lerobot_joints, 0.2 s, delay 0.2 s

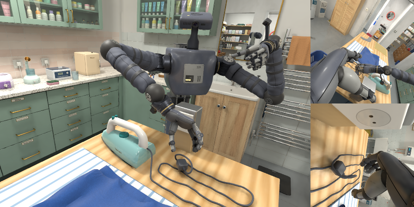R joints -65 130 47 99 121 -15 -83, 629 -212 108, 69 -6 -72, -1 100 -9, 64, tips 15 7 125, 21 86 125, 4 86 125, -12 87 122, -27 89 109. L joints 61 32 -15 124 -102 82 -91, 452 55 404, -12 -92 -37, -99 11 3, 96, tips 15 12 123, 21 -106 124, 4 -106 125, -13 -107 122, -28 -104 102. Torso joints 672. Camera 1126 -423 468, -92 18 -36, 17 98 6
{"right_j1.pos": -65.0, "right_j2.pos": 129.6, "right_j3.pos": 47.0, "right_j4.pos": 99.0, "right_j5.pos": 120.7, "right_j6.pos": -15.3, "right_j7.pos": -82.9, "right_grip.pos": 67, "right_thumb_x.pos": 15.0, "right_thumb_y.pos": 7.0, "right_thumb_z.pos": 124.5, "right_index_x.pos": 21.4, "right_index_y.pos": 86.4, "right_index_z.pos": 125.1, "right_middle_x.pos": 4.1, "right_middle_y.pos": 86.1, "right_middle_z.pos": 124.9, "right_ring_x.pos": -12.3, "right_ring_y.pos": 87.2, "right_ring_z.pos": 121.8, "right_little_x.pos": -27.5, "right_little_y.pos": 89.0, "right_little_z.pos": 109.3, "left_j1.pos": 61.0, "left_j2.pos": 31.6, "left_j3.pos": -15.1, "left_j4.pos": 123.6, "left_j5.pos": -101.6, "left_j6.pos": 81.6, "left_j7.pos": -91.4, "left_grip.pos": 100, "left_thumb_x.pos": 15.0, "left_thumb_y.pos": 12.0, "left_thumb_z.pos": 123.1, "left_index_x.pos": 21.1, "left_index_y.pos": -105.6, "left_index_z.pos": 124.2, "left_middle_x.pos": 4.0, "left_middle_y.pos": -106.2, "left_middle_z.pos": 125.3, "left_ring_x.pos": -12.6, "left_ring_y.pos": -106.9, "left_ring_z.pos": 121.5, "left_little_x.pos": -28.2, "left_little_y.pos": -104.4, "left_little_z.pos": 102.2, "t1.pos": 672.0}

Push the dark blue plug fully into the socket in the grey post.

{"right_j1.pos": -64.2, "right_j2.pos": 130.7, "right_j3.pos": 45.0, "right_j4.pos": 99.0, "right_j5.pos": 115.8, "right_j6.pos": -13.4, "right_j7.pos": -77.2, "right_grip.pos": 67, "right_thumb_x.pos": 15.2, "right_thumb_y.pos": 7.6, "right_thumb_z.pos": 124.5, "right_index_x.pos": 21.3, "right_index_y.pos": 86.5, "right_index_z.pos": 125.1, "right_middle_x.pos": 4.1, "right_middle_y.pos": 86.3, "right_middle_z.pos": 124.9, "right_ring_x.pos": -12.3, "right_ring_y.pos": 86.6, "right_ring_z.pos": 121.8, "right_little_x.pos": -27.5, "right_little_y.pos": 89.0, "right_little_z.pos": 109.4, "left_j1.pos": 60.9, "left_j2.pos": 31.6, "left_j3.pos": -15.1, "left_j4.pos": 123.6, "left_j5.pos": -101.6, "left_j6.pos": 81.6, "left_j7.pos": -91.4, "left_grip.pos": 100, "left_thumb_x.pos": 15.0, "left_thumb_y.pos": 12.0, "left_thumb_z.pos": 123.1, "left_index_x.pos": 21.1, "left_index_y.pos": -105.6, "left_index_z.pos": 124.2, "left_middle_x.pos": 4.0, "left_middle_y.pos": -106.2, "left_middle_z.pos": 125.3, "left_ring_x.pos": -12.6, "left_ring_y.pos": -106.9, "left_ring_z.pos": 121.5, "left_little_x.pos": -28.2, "left_little_y.pos": -104.4, "left_little_z.pos": 102.2, "t1.pos": 672.2}
